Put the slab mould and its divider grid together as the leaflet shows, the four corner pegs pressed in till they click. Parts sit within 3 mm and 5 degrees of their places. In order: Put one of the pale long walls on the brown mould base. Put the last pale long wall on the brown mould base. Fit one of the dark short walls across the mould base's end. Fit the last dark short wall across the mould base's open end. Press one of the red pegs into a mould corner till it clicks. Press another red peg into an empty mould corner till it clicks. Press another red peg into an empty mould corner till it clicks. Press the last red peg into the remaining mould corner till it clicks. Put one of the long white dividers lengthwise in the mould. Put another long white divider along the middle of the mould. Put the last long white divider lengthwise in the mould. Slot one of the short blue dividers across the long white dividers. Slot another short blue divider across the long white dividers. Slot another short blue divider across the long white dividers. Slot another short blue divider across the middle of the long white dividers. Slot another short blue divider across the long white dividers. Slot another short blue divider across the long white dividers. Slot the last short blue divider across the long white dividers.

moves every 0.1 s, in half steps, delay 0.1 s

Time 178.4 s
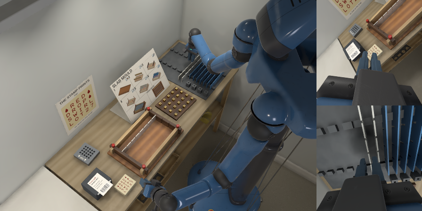C552 R563874646500600499580500441016e587813570 L483835398453557567583555512010e577826397

hold
R499500498
hold
hold
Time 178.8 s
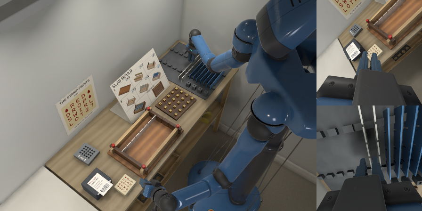C552 R564877646500600500581500441016e587813570 L483835398453557567583555512010e577826397

R501516502
R501534502
R500542500
R500544500
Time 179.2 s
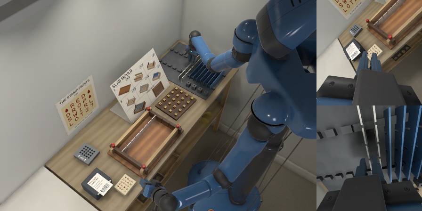C552 R564882647500600500581500441016e587812571 L483835398453557567583555512010e577826397

R500534500
R500520500
R500508500
hold
